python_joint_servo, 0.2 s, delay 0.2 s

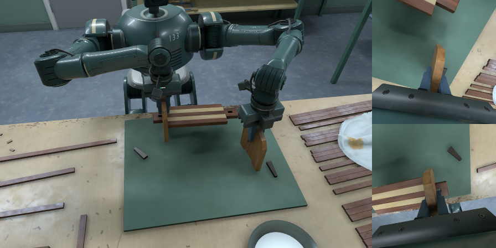R joints 107 17 -83 102 -72 98 -93, 369 -3 123, 1 -1 -100, 1 -100 1, 14. L joints 117 40 -107 79 -70 95 44, 525 253 123, 0 0 -100, -14 99 0, 14. Torso joints 268. Base. Camera 1035 -25 735, -69 10 -72, 14 99 0
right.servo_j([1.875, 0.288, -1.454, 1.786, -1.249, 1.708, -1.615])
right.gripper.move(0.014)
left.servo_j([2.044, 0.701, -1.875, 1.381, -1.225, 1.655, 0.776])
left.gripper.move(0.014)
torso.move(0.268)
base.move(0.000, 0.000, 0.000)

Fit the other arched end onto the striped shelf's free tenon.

right.servo_j([1.861, 0.325, -1.434, 1.815, -1.255, 1.674, -1.618])
right.gripper.move(0.000)
left.servo_j([2.145, 0.988, -1.876, 1.768, -1.233, 1.696, 0.798])
left.gripper.move(0.000)
